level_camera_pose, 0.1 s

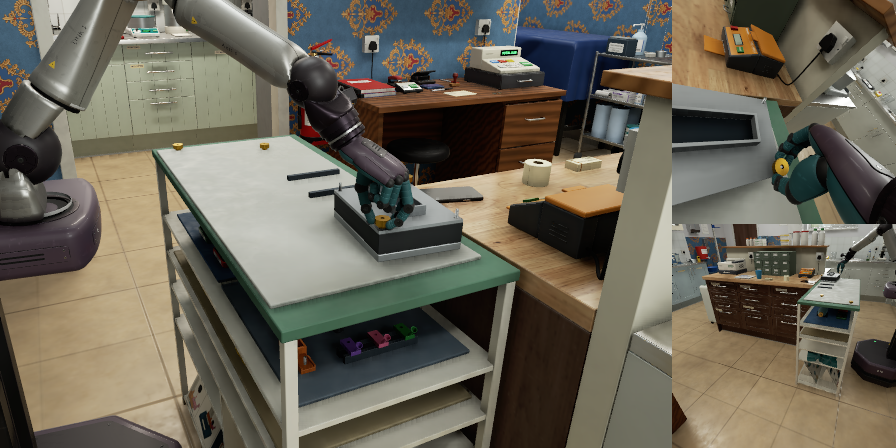R 78 352 842, -1 100 2, 95 1 -31, 17, tips 15 31 124, 24 63 125, 6 63 125, -10 42 57, -22 41 52. Base. Camera 1294, 1 40 92, 100 -2 0
R520588461499600502595501469017t500500500i500500500m500500500r500500500l500500500 B500500500

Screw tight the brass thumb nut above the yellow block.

R520588461500600500569500428001t503518494i498488497m499490496r499501500
